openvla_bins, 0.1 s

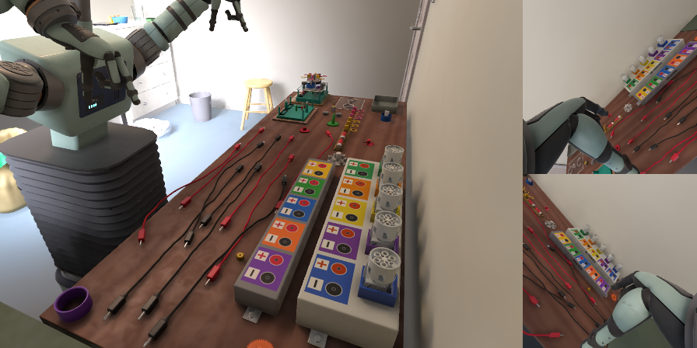R -248 -127 505, 2 86 51, 95 15 -29, 61, tips 13 -11 103, 13 89 104, 5 37 63. L -88 -392 821, 2 86 51, -95 -15 29, 61, tips 13 11 103, 13 -89 104, 5 -37 63. Base. Camera 437, -1 -86 -51

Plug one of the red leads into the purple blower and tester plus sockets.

129 129 129 129 127 130 192 128 128 128 128 128 128 128 128 128 129 129 128 128 128 128 191 128 128 128 128 128 128 128 128 128 128 128 128
